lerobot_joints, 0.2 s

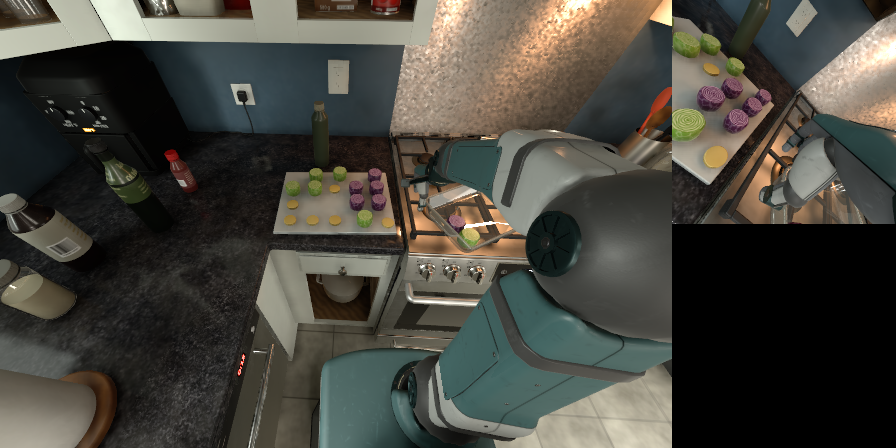R joints 9 1 122 21 -7, 529 -61 1047, -1 -7 -100, 100 -6 0, 39, tips 15 10 124, 15 84 125, 6 43 74. Torso joints 592. Base. Head 0 50. Camera 17 173 1539, 64 0 -77, 0 -100 0
{"j1.pos": 8.7, "j2.pos": 0.6, "j3.pos": 121.8, "j4.pos": 20.5, "j5.pos": -6.9, "grip.pos": 40, "thumb_x.pos": 14.8, "thumb_y.pos": 9.6, "thumb_z.pos": 124.3, "index_x.pos": 14.8, "index_y.pos": 83.6, "index_z.pos": 125.4, "middle_x.pos": 6.0, "middle_y.pos": 43.1, "middle_z.pos": 74.4, "t1.pos": 591.6, "forward.pos": 0.0, "left.pos": 0.0, "turn_left.pos": 0.0, "pan.pos": 0.1, "tilt.pos": 50.0}

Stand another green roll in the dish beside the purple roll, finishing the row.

{"j1.pos": 2.0, "j2.pos": 3.8, "j3.pos": 119.2, "j4.pos": 19.5, "j5.pos": -4.6, "grip.pos": 40, "thumb_x.pos": 15.0, "thumb_y.pos": 9.7, "thumb_z.pos": 124.3, "index_x.pos": 14.8, "index_y.pos": 83.9, "index_z.pos": 125.4, "middle_x.pos": 6.1, "middle_y.pos": 43.1, "middle_z.pos": 73.7, "t1.pos": 591.6, "forward.pos": 0.0, "left.pos": 0.0, "turn_left.pos": 0.0, "pan.pos": 0.1, "tilt.pos": 50.0}
